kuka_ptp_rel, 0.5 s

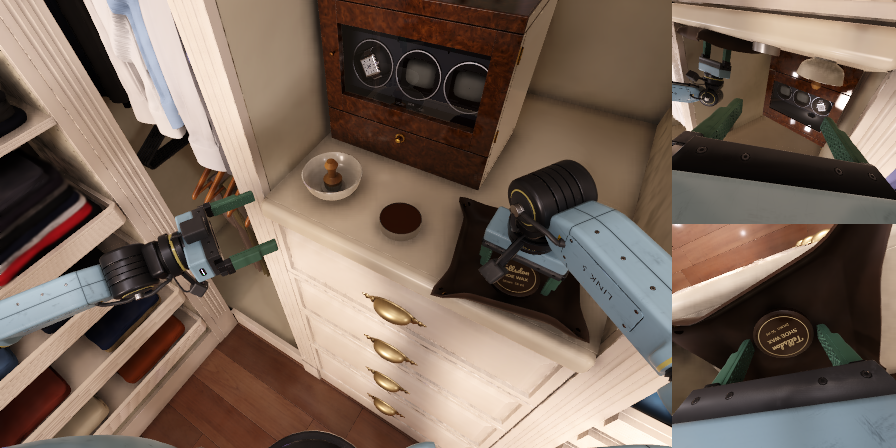R joints 89 106 -89 112 -99 84 -125, 282 -585 18, 11 -14 -98, 75 66 -1, 88. L joints 62 15 -81 96 -150 4 -147, 441 -195 82, 24 -97 0, 97 24 1, 110. Torso joints 441. Camera -2 -275 569, 64 -7 -77, -20 -98 -7

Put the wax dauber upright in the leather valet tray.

R: PTP_REL {A1 3.92, A2 -1.14, A3 3.98, A4 -0.21, A5 1.87, A6 7.67, A7 -0.15}
R: GRIP(56.4)
L: PTP_REL {A1 0.03, A2 -0.01, A3 -0.06, A4 -0.10, A5 0.02, A6 -0.10, A7 0.01}
